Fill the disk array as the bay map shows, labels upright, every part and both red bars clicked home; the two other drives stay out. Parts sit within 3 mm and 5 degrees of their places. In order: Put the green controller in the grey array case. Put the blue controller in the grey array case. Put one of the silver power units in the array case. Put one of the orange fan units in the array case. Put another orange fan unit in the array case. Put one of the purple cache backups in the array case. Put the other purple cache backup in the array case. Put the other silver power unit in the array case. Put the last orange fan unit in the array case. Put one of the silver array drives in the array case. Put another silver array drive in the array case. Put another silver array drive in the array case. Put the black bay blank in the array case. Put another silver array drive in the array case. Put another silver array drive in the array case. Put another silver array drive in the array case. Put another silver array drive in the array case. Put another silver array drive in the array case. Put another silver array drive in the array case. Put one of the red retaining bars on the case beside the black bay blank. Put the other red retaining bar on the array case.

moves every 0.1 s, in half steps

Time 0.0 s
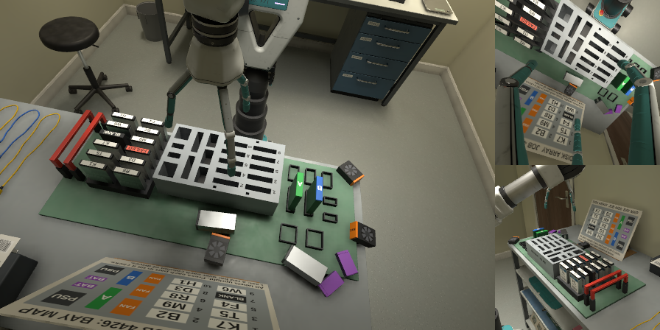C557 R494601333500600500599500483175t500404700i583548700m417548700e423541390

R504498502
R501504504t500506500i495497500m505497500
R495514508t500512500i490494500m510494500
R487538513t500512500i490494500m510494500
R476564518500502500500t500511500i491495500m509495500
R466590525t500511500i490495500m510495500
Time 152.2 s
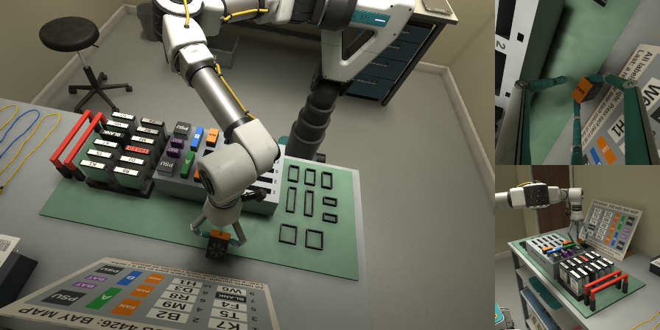C557 R499664304500600500476500403053t500469699i530516699m470516700e471575391

R501450497
R502460499
R502470499
hold
hold
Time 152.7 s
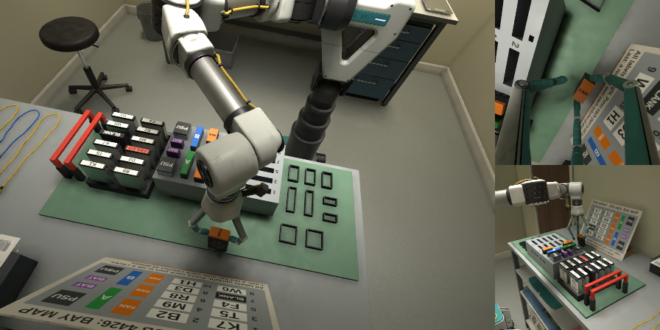C557 R499657303500600500476500403053t500469699i530516699m470516700e472572391

hold
hold
hold
hold
R502484503t500501499i495499499m505499499
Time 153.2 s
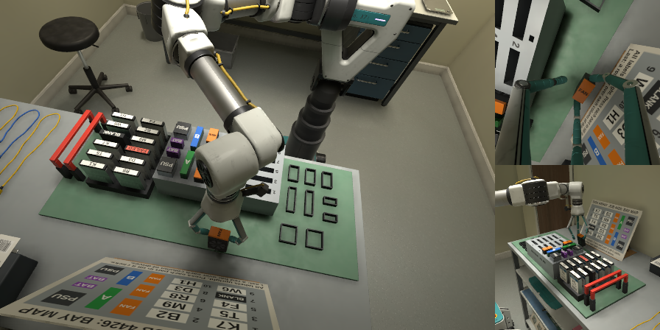C557 R498657303500600500476500403053t500469699i530516699m470516700e472572391

R502470503t500502499i494498499m506498499
R502442503
R502416503t500501500
R500390512e500458512
R499378524500502500500e495452522
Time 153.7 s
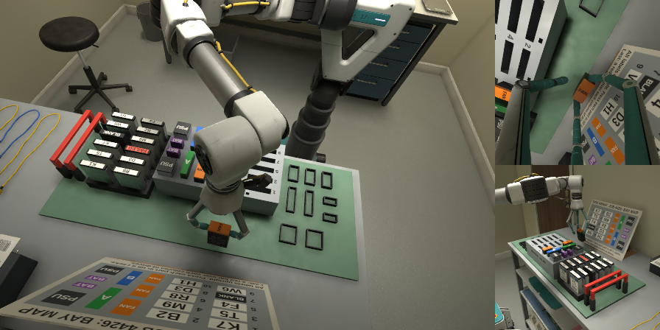C557 R498646304500600500476500403051t500471698i530515699m470515699e472568392

R497382543500518500500
R493398559501538497500
R490424573501564497500
R486446585502584496500
R485466598502596496500e455490584
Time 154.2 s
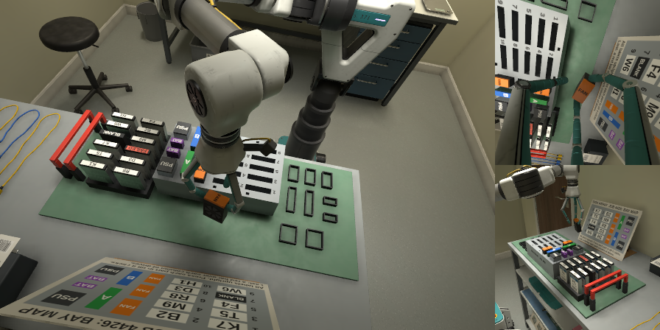C557 R497628314501600499451500413051t500471698i530515699m470515699e467561402

R484478608501602494500
R484488615503604493500
R483494621503604493500
R482496622506604494500
R482498622506604494500
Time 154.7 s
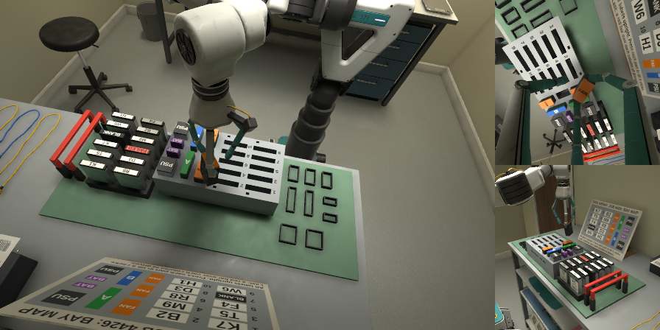C557 R493626336504600499407503464051t500471698i530515699m470515699e457562422

R485504612506598494500
R486510600507588496500e473536594
R491524575505562497500
R496530548
R500528526
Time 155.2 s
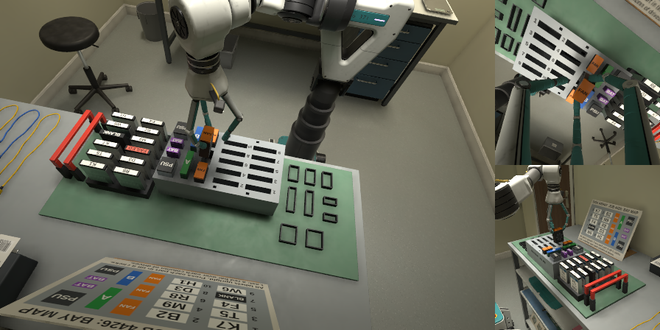C557 R490629354507600499401507516051t500471698i530515699m470515699e452569439

R502520513
R502512506
R502506503
hold
R503500501
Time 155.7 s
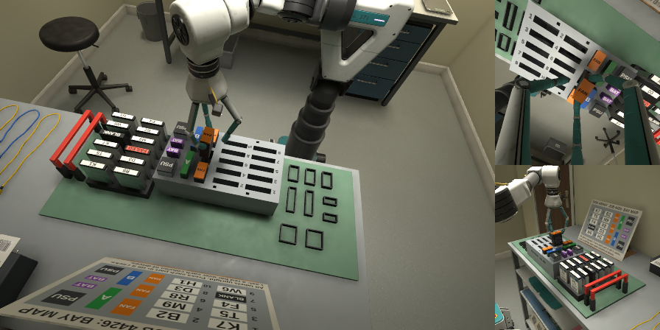C557 R490632355507600499402507518051t500471698i530515699m470515699e452571440

hold
hold
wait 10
R504504502
R506510501
R506516498
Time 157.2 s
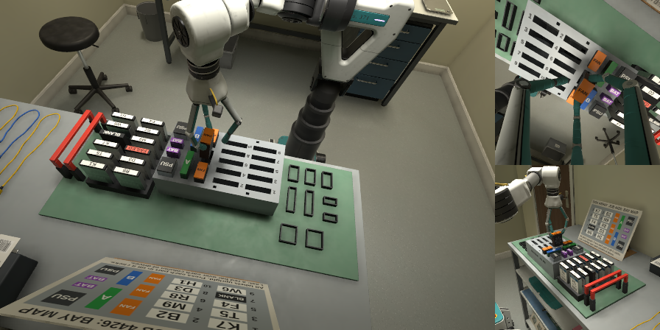C557 R490633355507600499402507518051t500471698i530515699m470515699e452571440

R506516498500502500500
R506516498
R504512499
R504512499
R503512501
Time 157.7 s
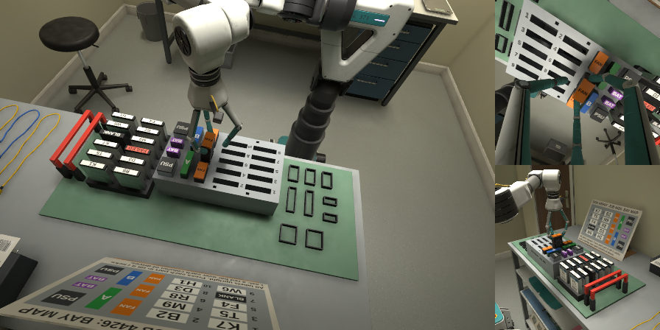C557 R491636354507600499402507519051t500471698i530515699m470515699e451572440

R503516501
R501518502
R498520504
R495518503
R495512503
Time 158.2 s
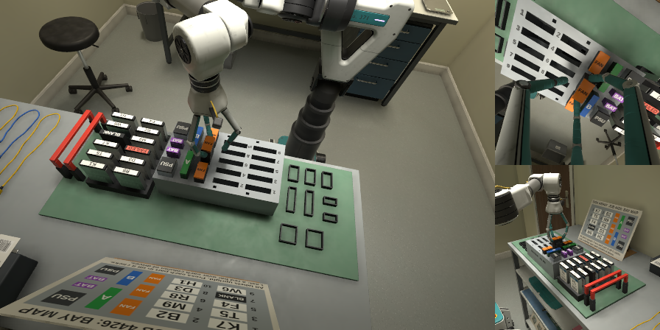C557 R490640354507600499402507519051t500471698i530515699m470515699e451573440

hold
hold
hold
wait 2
R504504502
R504510502
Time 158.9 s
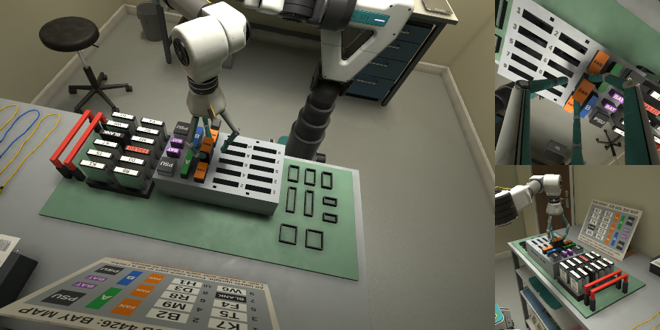C557 R490641355507600499402507519051t500471698i530515699m470515699e451574440

R502518503
R501520502
R501516502t500498501i497500500m504500500
Rt500494501i500502500m500502500
Rt500492501i502503501m498503500
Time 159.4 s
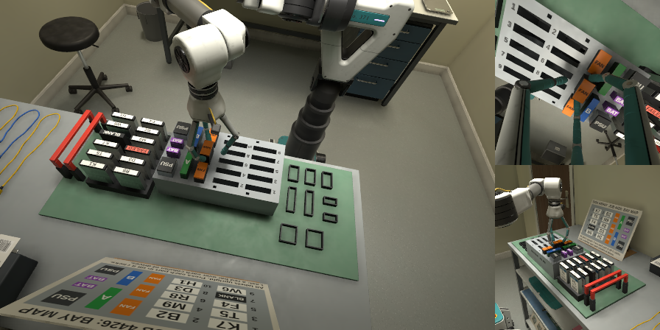C557 R490645355507600499402507519053t500469699i530516699m470516700e451575441

Ri502503500m497503500
Ri502503500m498502500
Ri501501500
hold
R504496502
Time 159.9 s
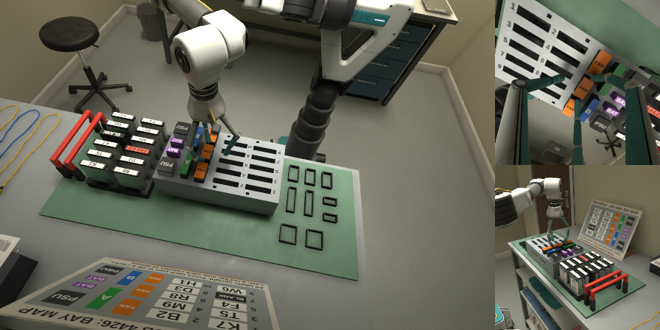C557 R490645355507600499402507519062t500463700i532519700m467519700e451575441

R504488502
R504482502t500503500i498498500m503498500
R501482502501500504500t500509500i493496500m507496500
R501486502501500509500t500512500i490494500m511494500
R501492502500500512500t500512500i489494500m511494500
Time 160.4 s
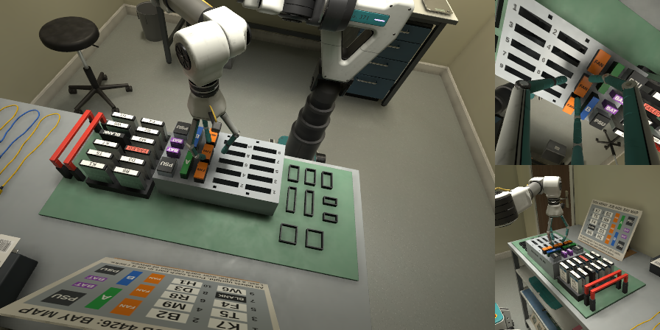C557 R490643355505600499402505519047t500471700i527515700m474515700e451574440

R501494502500500512500t500512500i489494500m511494500
R501498502501500509500t500511500i489494500m510494500
Rt500504499i495497499m505497499
Rt500502500i499499500m501499500
Rt500502500i499499500m502499500
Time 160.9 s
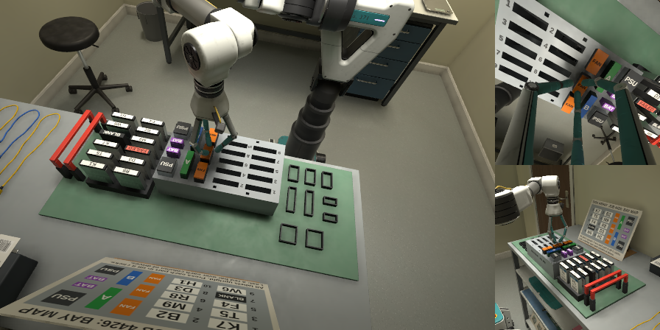C557 R489643355500600500402500518020t500484699i514508699m486508699e451573438

R502500503t500506499i494497499m506497499
Rt500501500i498499500m502499500
hold
hold
R503500501
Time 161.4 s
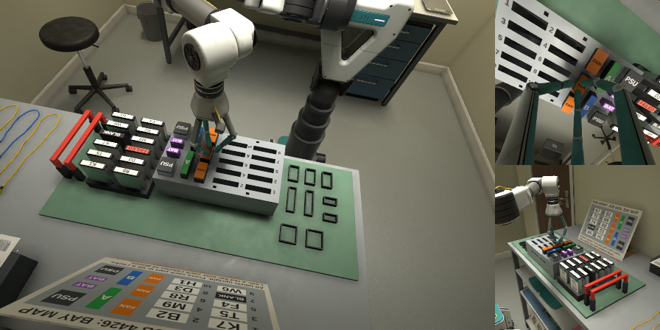C557 R489643355500600500402500518016t500486699i512507699m488507699e451573438

hold
R503504501
R504508502
R502516503
R502520503
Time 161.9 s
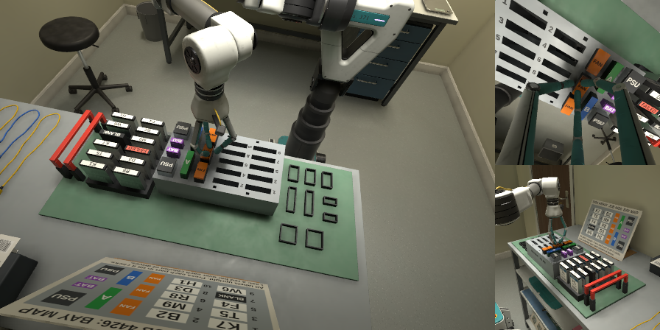C557 R489645355500600500402500518016t500486699i512507699m488507699e451574438

R501522502e499504503
R503526501e499502503
R501526502i500501501
hold
Ri501501502m500501502
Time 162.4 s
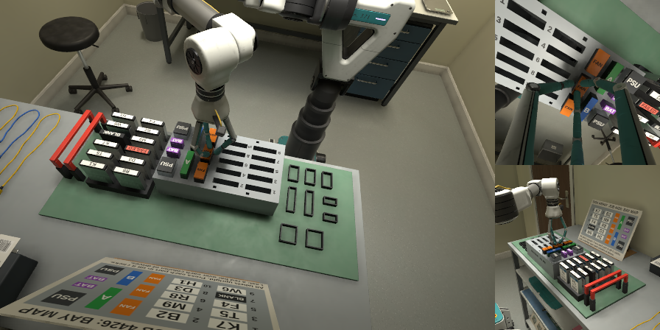C557 R489646355499600499402499519015t500486699i512506698m487506698e451573438

Rm500501503
Ri501502503m500502503
Rm500502504
R502520503t500496500i505504503m497504504
R502512503i506505503m497505504
R502500503t500497500i506505503m496505504
R501488502i506505503m495505504
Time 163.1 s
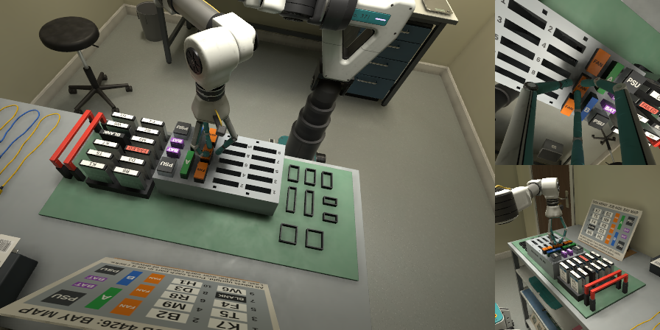C557 R489646355499600499402499518018t500482699i513507699m488507699e451573438

R498478501502498499500t500498500i508506503m492506503
R488470503500494500500t500496500i510506502m489507502
R470466505500484500500t500497500i505502500
R435472507500462500500i500499498m499499498
R402482507500440500500i497497498m502497498
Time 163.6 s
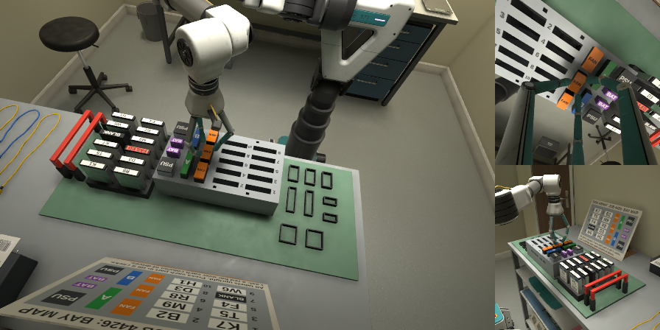C557 R485641355500600500401500511036t500478700i522513701m478514701e451573440

R374492508500420500500m503497498
R359496511500410500500
R353496512500402500500
R350496512498400501500i499500500
R349496510499398503500
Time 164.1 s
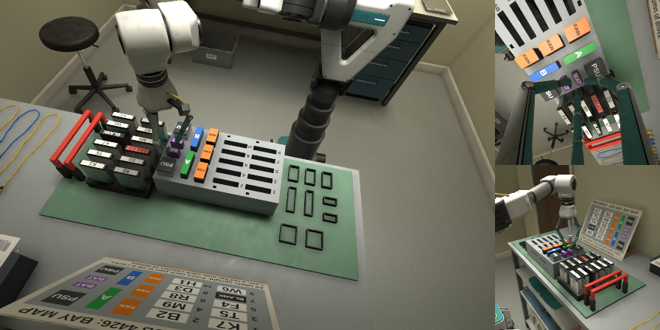C557 R458640356501600500411501455031t500478700i519511700m481511700e450578448

R349498510499398503500e502504506
R351496509499398503500e502494496
R353498510501400502500
R361504510499408503500
R375514510499420503500
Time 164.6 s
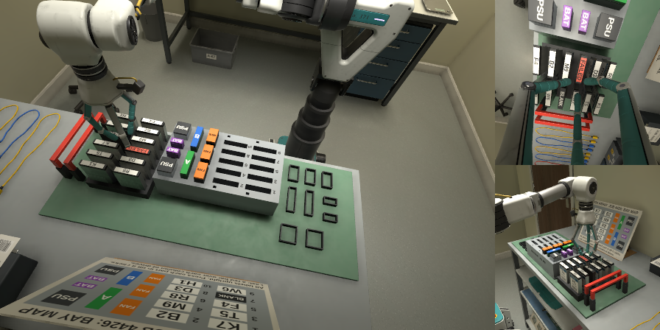C557 R429641358501600500458500409031t500478700i519511700m481511700e450578448

R408526510499444503500
R444528506
R474522505
hold
hold
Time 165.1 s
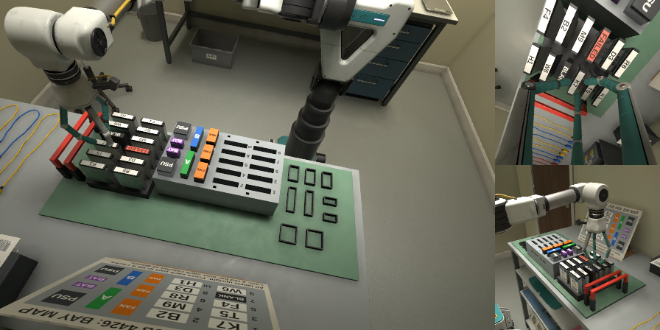C557 R416645359500600500481500402031t500478700i519511700m481511700e450578446

R503500501
hold
hold
R502508499500498500500
R502520499
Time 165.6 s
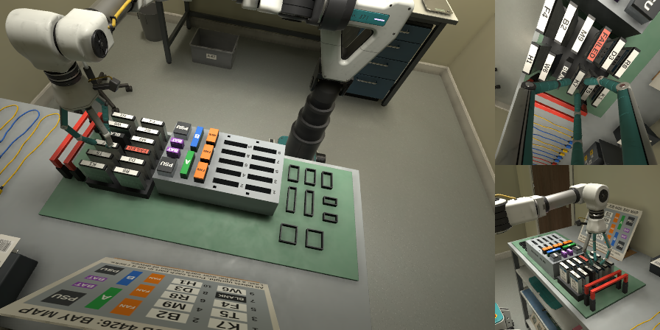C557 R416646359500600500481500402031t500478700i519511700m481511700e450578445

R502528499
R502528499t500503500i497498500m503498500
R503520501t500505500i495497500m504497500
R503512501t500505500m504497500
Rt500505500i495497500m504497500
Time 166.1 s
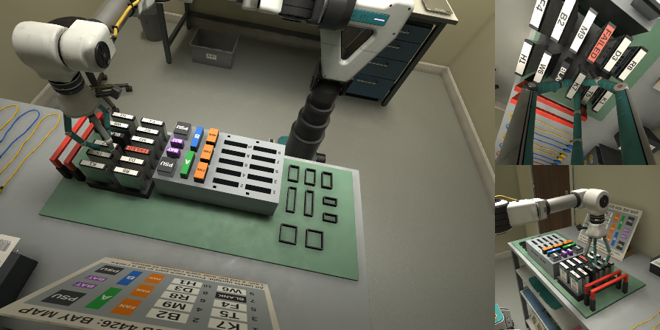C557 R416651358500600500482500402022t500482700i515509700m484509700e450579445

Rt500501500m505498500
Rt500512496i485491494m514492495
Rt500524490i471483485m528483486
Rt500533485i465478479m534478480
R504494502t500529487i473480483m527480483
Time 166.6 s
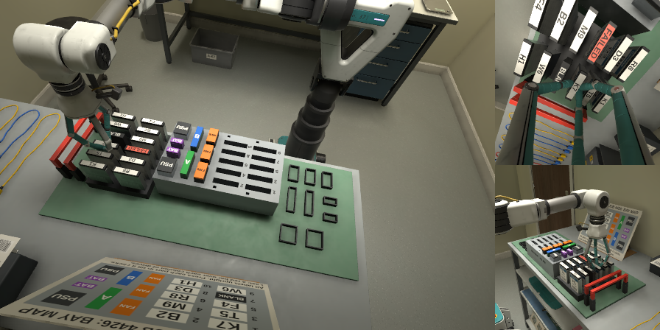C557 R416652358500600500482500402008t500485698i503507696m495507697e450579445

R504484502t500530488i473479484m528479484
R504468502t500531487i471477482m530477482
R504438502t500532486i469476480m531476480
R504408502
R503378501i470476481m530477481e505468482
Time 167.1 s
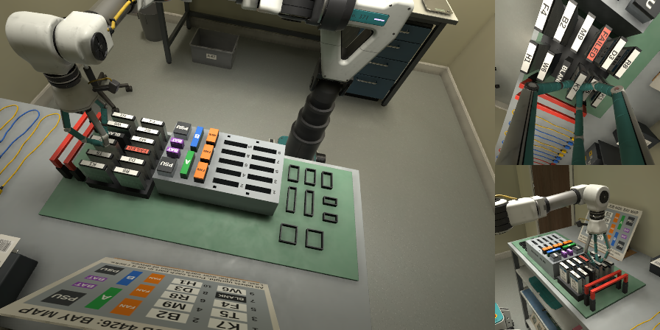C557 R416645358500600500482500402008t500486698i503507696m496507697e450578445

R506364501e505460475
R508360502e507458474
R517368501e508462476
R541396493e506470477
R568426484e505476482
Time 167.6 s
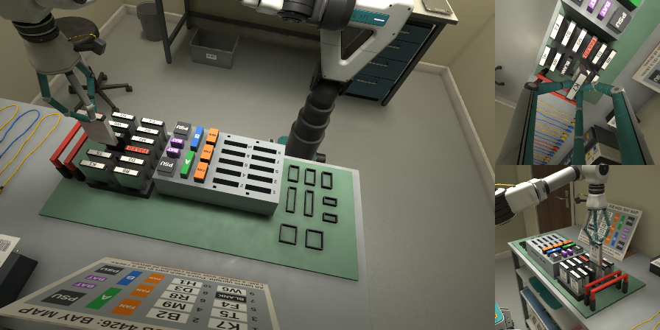C557 R418621358500600500482500402008t500486698i503507696m496507697e451571442

R601458475e505484492
R622478471t500531487i471476482
R635490469
R641494468
R644496464
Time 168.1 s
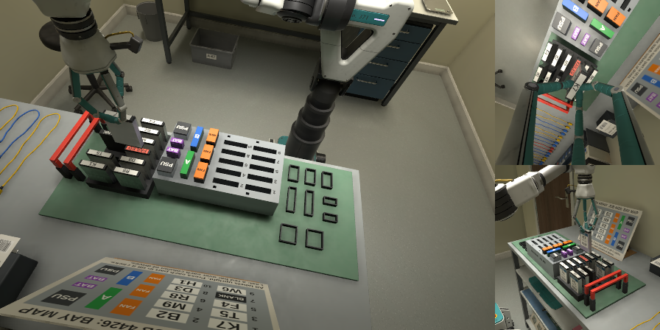C557 R439616352499600500482500402008t500486698i503507696m496507697e452569440

R644496464i472476482m529477482e508480468
R645496465e510476465
R645496465e513472461
R645496465e515472454
R645496465e518470447
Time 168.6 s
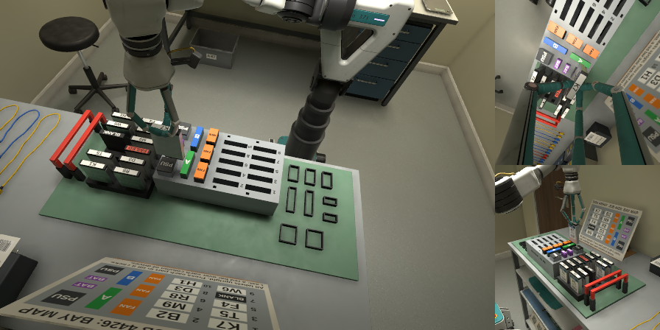C557 R464616345499600500482500402008t500486698i503507696m496507697e454564433

R642498465e522468445
R643498467
R643498467
R645496465
R644496464t500530488i473476483m528477483e538468427
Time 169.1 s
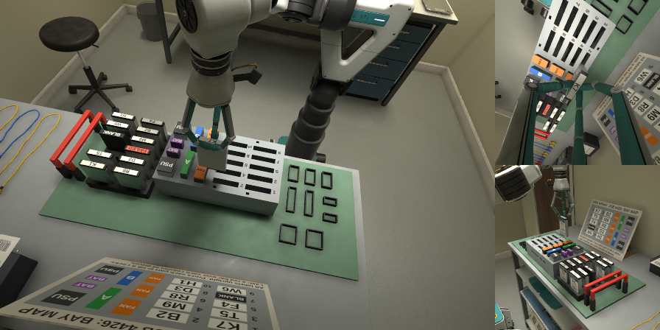C557 R494616337499600500482500402008t500486698i503507696m496507697e459557420

R642496465e545464426
R636502466e546470427
R623510472e545476433
R594522479
R561530487t500529488i475476483m527478483
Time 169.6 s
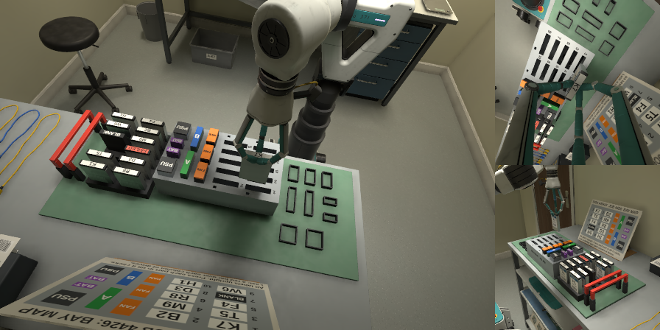C557 R519618330499600500482500402008t500485698i503507696m496507697e468551406

R532530494
R513524498
hold
hold
Rt500530488i474476483m527477483
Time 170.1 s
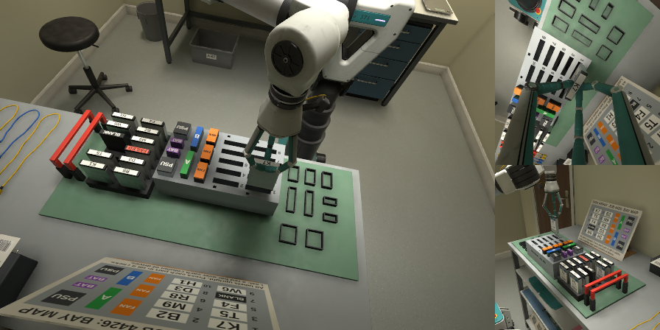C557 R522622329500600500482500402008t500485698i503507696m496507697e469552403

hold
hold
R502500506500498500500
R501504509
R501512509
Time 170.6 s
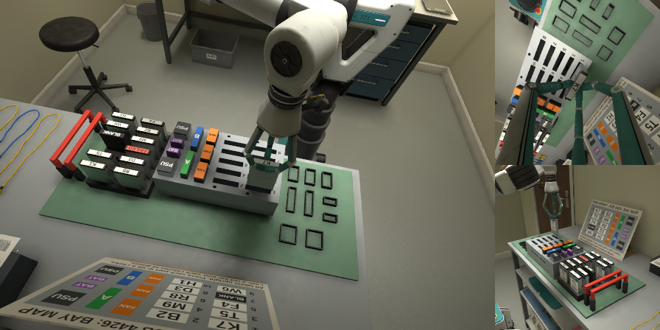C557 R522623330500600500482500402008t500485698i503507696m496507697e469552404

R500520507i475476484m526477484
R502524506
R502524503
R504520502
R504516502t500529488i476476484
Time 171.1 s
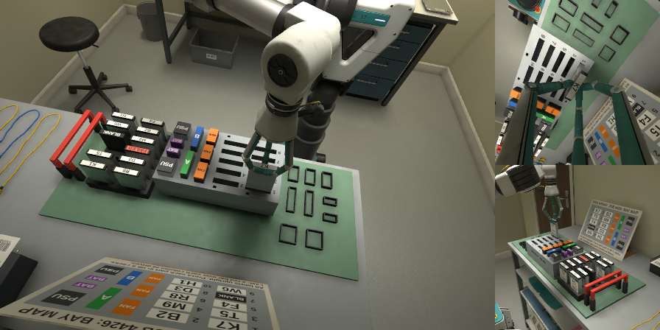C557 R522628330500600500482500402008t500485698i503507696m495507697e468555404

R504514502m525478484
R502514503
R501510502t500530488m526477484
Ri475475483m526477483
hold
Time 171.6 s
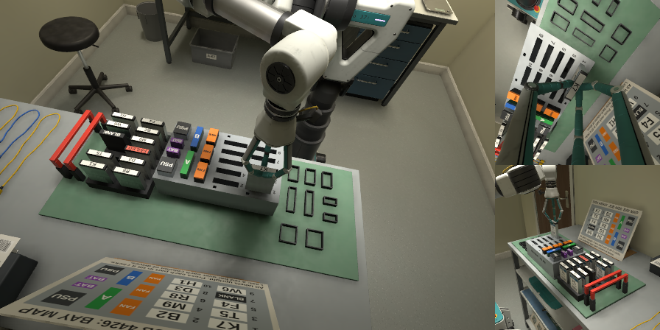C557 R522631330500600500482500402007t500485698i503507696m496507697e467556404

hold
R504496502
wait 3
R504506502i476475484m525477484
R502520503e495508503
R501548502e494518499
R501570502e492526498
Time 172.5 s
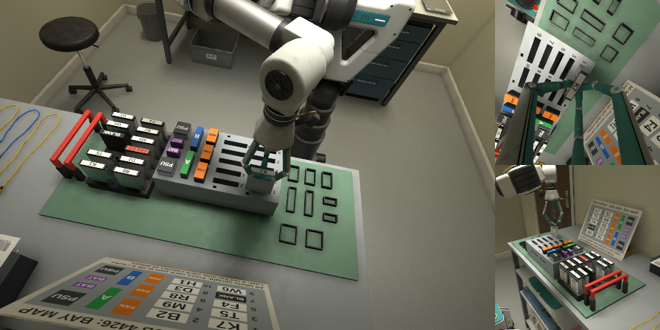C557 R522635330500600500482500402007t500485699i503506696m496506697e467557403

R501582502e493534493
R504582502e491538494
R502574503e492532495
R502568503
R502554503
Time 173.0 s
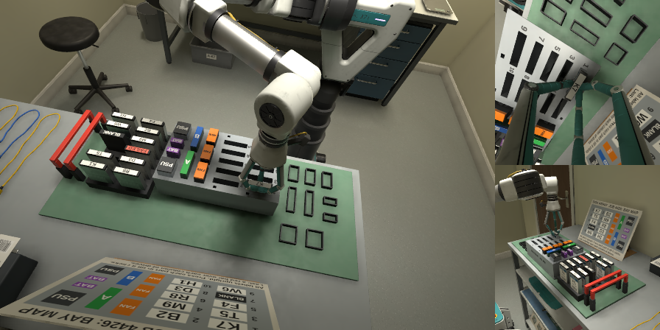C557 R522649330500600500482500402007t500485698i503506696m496506696e466562402

R503548505
Rt500531487i472479483m528479483
R502538503502500499500t500533486i471478482m530479482
Ri470477481m531478481
R501522504t500536485i467476479m534476479
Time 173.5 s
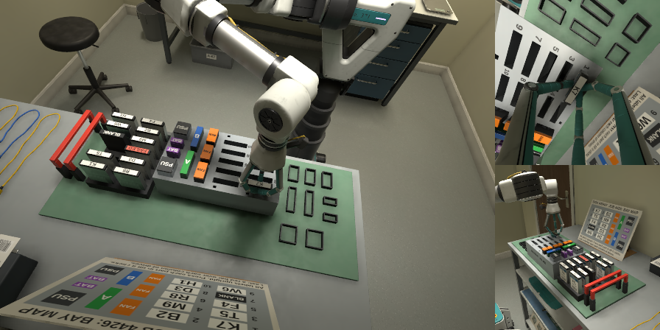C557 R522652330500600499483499402007t500486698i502507696m496507696e466564401

Rt500537483i466474477m535475477
Ri465474477m536475477
hold
R502520503t500529489i473480484m528480484
R502504503t500510497i490493496m510493496
R503488501t500499500i500500501m500500501
R503482501t500499500i501500500m499500500
